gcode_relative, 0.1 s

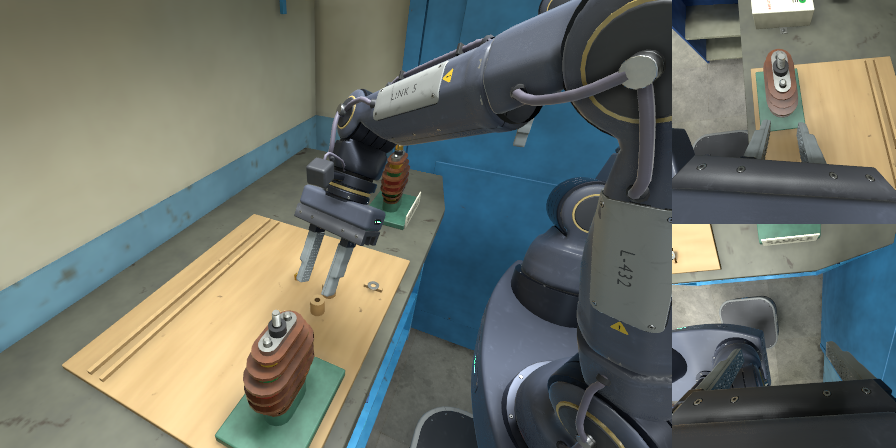R 199 -320 289, 0 0 -100, 0 -100 0, 110. L 421 181 195, 10 49 -86, 98 -21 0, 35. Base. Camera 250 502 534, 34 -76 -56, -91 -42 2

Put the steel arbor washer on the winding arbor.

T2 G91 G1 X-2.0 Y-20.0 Z-9.2 A-0.2 B0.4 C-3.1 S34.7
